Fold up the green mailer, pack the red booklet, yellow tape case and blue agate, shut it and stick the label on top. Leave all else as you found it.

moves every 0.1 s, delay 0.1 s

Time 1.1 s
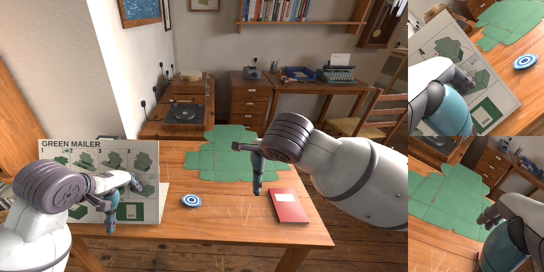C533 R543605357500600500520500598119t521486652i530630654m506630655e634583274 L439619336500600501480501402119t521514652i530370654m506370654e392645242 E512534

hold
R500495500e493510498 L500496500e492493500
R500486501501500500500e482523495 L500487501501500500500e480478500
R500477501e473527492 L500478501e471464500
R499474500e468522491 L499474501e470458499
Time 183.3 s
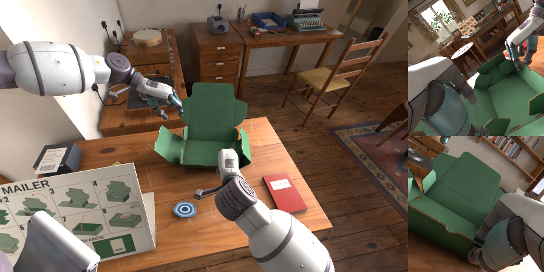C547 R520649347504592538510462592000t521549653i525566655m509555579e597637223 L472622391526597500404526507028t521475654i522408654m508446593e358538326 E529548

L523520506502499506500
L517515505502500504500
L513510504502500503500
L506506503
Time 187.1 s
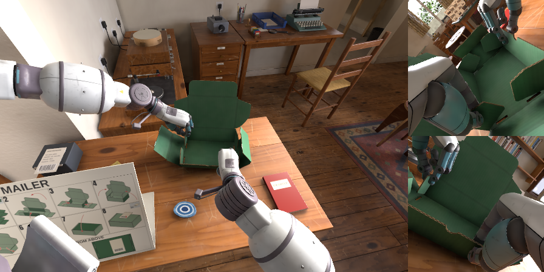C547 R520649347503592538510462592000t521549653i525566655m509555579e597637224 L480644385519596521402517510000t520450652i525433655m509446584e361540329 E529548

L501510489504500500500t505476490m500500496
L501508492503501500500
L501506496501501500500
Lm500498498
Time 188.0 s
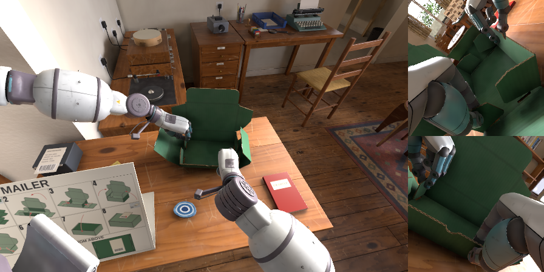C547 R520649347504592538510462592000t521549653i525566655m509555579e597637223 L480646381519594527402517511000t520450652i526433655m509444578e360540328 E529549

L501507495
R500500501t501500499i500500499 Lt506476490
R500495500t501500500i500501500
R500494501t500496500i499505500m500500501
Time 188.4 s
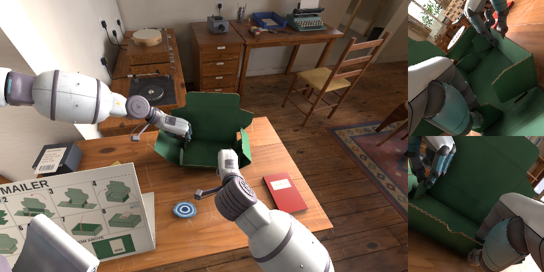C547 R520650346504593537510462592000t521546653i525568655m509555579e597637223 L480647380519594527402517511000t520450652i526433655m509444578e359540327 E529549

R500494500t500491500i498509500m500498504e502496504
R500488496t500487500i498511500m500499509e504496504
R500478492t501487500i499511500m500500506e504496505
R499468488t501489500i499511500m500500503e503497507
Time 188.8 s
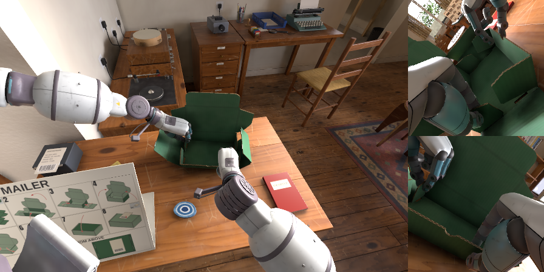C547 R520646346504593538510462592010t521535653i523578655m509554586e598636225 L480647380519594527402517511000t520450652i526433655m509444578e359540327 E529548

R501461488t500491500i499511500m500500503e504494510
R514464498502499499500t500490500i499511500e514488507
R531471511504498499500t500490500i499511500m500500503e527482500
R545483516505496500500t500489500i499511500m500501504e538478490 Lt507476490
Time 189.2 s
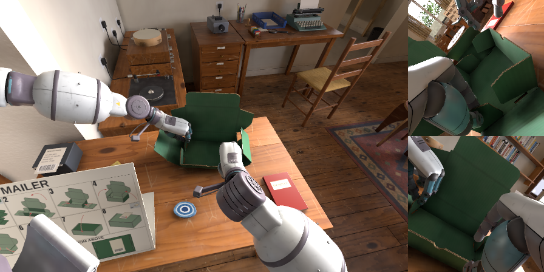C547 R523631343504592540508460591030t521523653i522592655m509554589e604632227 L480647380520594527402517511000t520450652i526433655m509444578e360540327 E529548

R549493513504495500500t500489500i500511500e542477480
R549506507502495500500t500492500i500508500e540477472
R545515504501495500500m500500501e535478469
R534527501500496501500 L500505499
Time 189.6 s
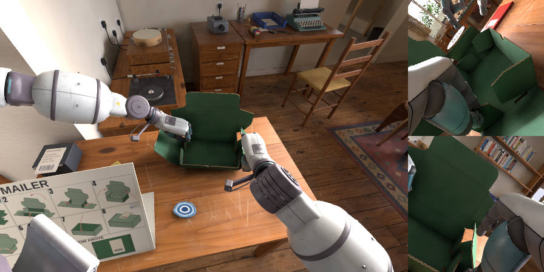C547 R542630348502590544503456590048t521511653i522605655m509555593e619623218 L480647380519594527402517511000t521450652i526433655m509444578e359540327 E529548

R522532500
R512535499
R507533499
R497520500500502500500
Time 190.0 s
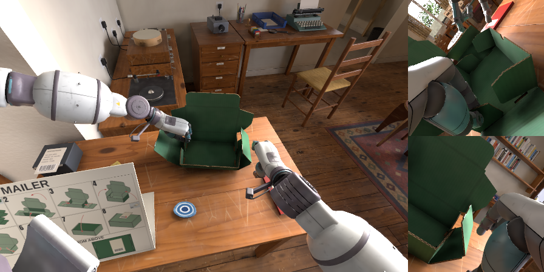C547 R550642347500590544500456590049t521510653i522606655m509555593e621623209 L480647380520594527402517511000t521450652i526433655m509444578e359540327 E529548

R489505501500504500500e486511505
R480494502500508500500e478517514
R477491503500511499500 Lt508476490
R473491503500513499500
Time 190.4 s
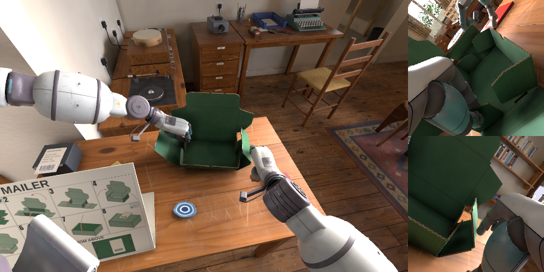C547 R545644348503590544507456590049t521510653i521606655m509554593e612630213 L480647380519594527402517511000t521450652i526433655m509444578e359540327 E529548

R472492503500514499500
R473495503500515500500i500500499
R475496503500514500500e456520520
R480499502499510499500
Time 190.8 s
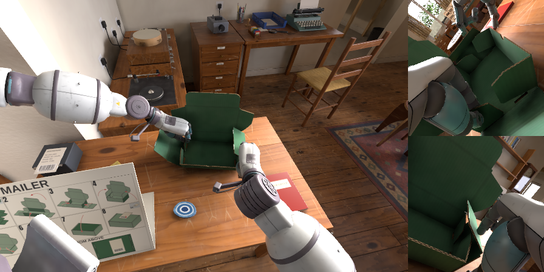C547 R536641349511590543524456587050t521510653i521606654m509554593e595639220 L480647380519594527402517511000t521450652i526433655m509444578e359540327 E529548

R486499502500507499500
hold
R498500501
Ri500499501
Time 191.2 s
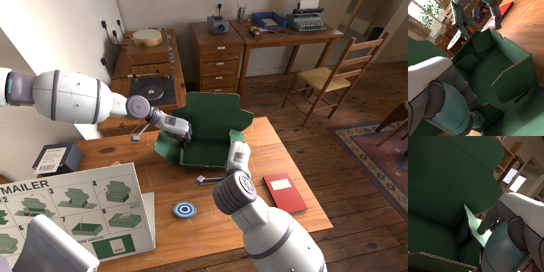C547 R531640349515590542531456584050t521510653i521606654m509554593e589642223 L480647380520594527402517511000t521450652i526433655m509444578e359540327 E529548

hold
hold
R500501502501501500500t500504500i501500500 Lt509476490
R501502504502502499500t500507500i500501500
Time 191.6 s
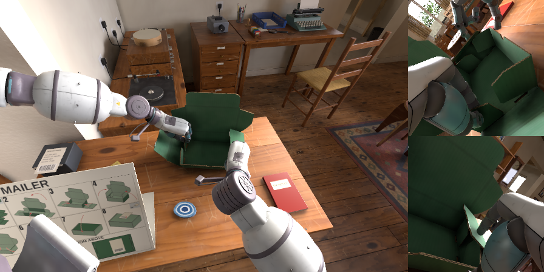C547 R531640349515590542531455584049t521511653i521606655m509554593e589642223 L480647380520594527402517511000t521450652i526433655m509444578e359540327 E529548

R501502504502502499500t500510500
R501501504503501498500t500511500
R501501503503501498500t500503500i501494500m500500499
R501501503503501499500t501511498i502483499m500500496
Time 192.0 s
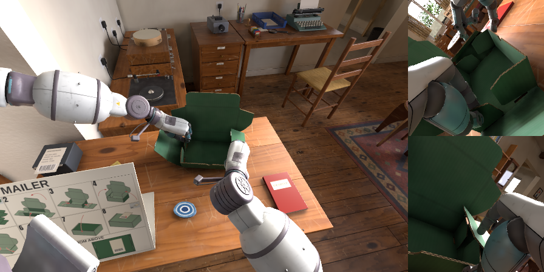C547 R532641351518587545532452581039t522520653i521606655m509555593e588642223 L480647380520594527402517511000t521450652i526433655m509444578e359540327 E529549

R501500503503501499500t501516497i502479498
R501500503503500499500t501511499i501491500m500500496
R501500503503500499500t500511499i500494500m500500496
R501500503503501499500t500504500i499499500m500500496
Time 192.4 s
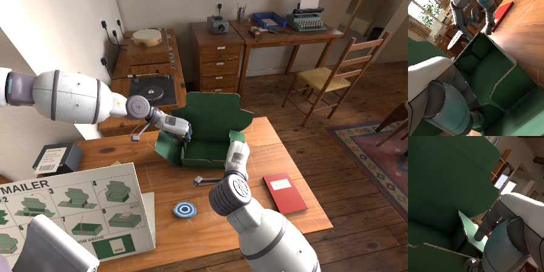C547 R532640352519585548532448579019t522532652i523590654m509555587e587643222 L480647380520594527402517511000t521450652i526433655m509444578e359540327 E529548

R500500503503501499500t500501501m500500499
R500501503503501499500t500501501i500498500
R500504503502500499500t501502500
R500507502t500504500i500496500m500500499
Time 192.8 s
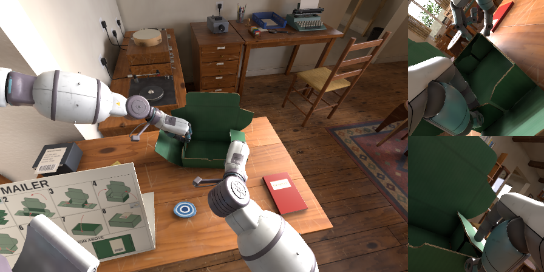C547 R532640353521583551532444577017t521533653i522588654m509555586e587643221 L480647380520594527402517511000t521450652i526433655m509444578e359540327 E529549

R500509501m500500497e502499498 Lt510477491
R500510501t500501500e502499498
R501509501i500499500m500500499
R501509501t501499500m500500502
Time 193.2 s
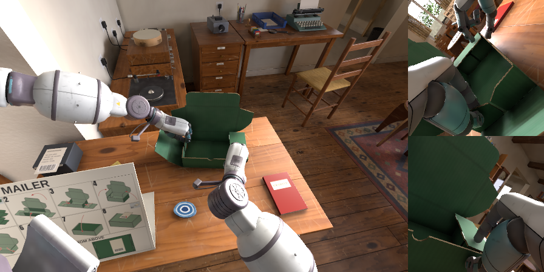C547 R532644353521583552532444577015t521535653i522586654m509555583e587643220 L480647380520594527402517511000t521450652i526433655m509444578e360540327 E529549

R500510501i500500501m500500503
R501512502t500499500m500500504
R501511502i500499500
Rt500499500m500500503
